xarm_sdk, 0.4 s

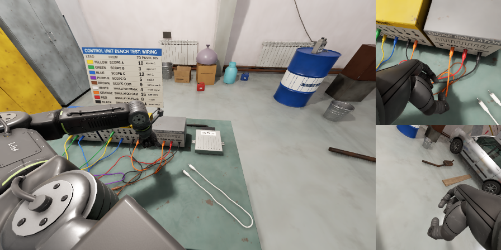R 378 -489 187, 3 5 -100, 86 -50 0, 14, tips 14 21 90, 14 58 91, 6 37 62, -8 34 55, -18 33 50. L 347 371 141, 3 -59 -81, -12 -81 58, 13, tips 14 -22 91, 14 -57 92, 5 -36 62, -8 -34 55, -18 -33 50. Base. Head 35 42. Camera 120 48 609, 61 43 -67, 57 -82 0
right.set_servo_cartesian([378.0, -488.9, 187.4, -179.8, -3.2, 59.8])
right.set_gripper_position(143)
right.move_thumb(13.8, 21.2, 90.3)
right.move_index(14.4, 57.8, 91.4)
right.move_middle(5.6, 36.9, 61.9)
right.move_ring(-8.2, 34.3, 55.2)
right.move_little(-18.1, 32.8, 49.6)
left.set_servo_cartesian([346.5, 371.2, 140.6, 144.4, -5.4, -4.8])
left.set_gripper_position(133)
left.move_thumb(14.1, -21.5, 90.8)
left.move_index(14.3, -57.1, 91.5)
left.move_middle(5.0, -36.3, 62.4)
left.move_ring(-8.3, -33.6, 55.4)
left.move_little(-18.0, -32.9, 49.8)
base.move(0.0, 0.0, 0.0)
head.move(35.0, 42.0)

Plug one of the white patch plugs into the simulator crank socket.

right.set_servo_cartesian([377.5, -488.7, 187.6, -179.8, -3.2, 59.8])
right.set_gripper_position(149)
right.move_thumb(14.5, 20.7, 90.1)
right.move_middle(5.6, 36.9, 62.0)
right.move_ring(-8.1, 34.3, 54.7)
right.move_little(-18.0, 32.8, 49.6)
left.set_servo_cartesian([341.0, 343.0, 131.1, 153.1, -9.7, -46.4])
left.set_gripper_position(137)
left.move_thumb(14.1, -20.8, 90.3)
left.move_index(14.3, -57.7, 91.5)
left.move_middle(5.0, -36.3, 62.5)
left.move_ring(-8.5, -33.9, 54.5)
left.move_little(-17.8, -32.9, 50.0)
head.move(34.9, 42.0)
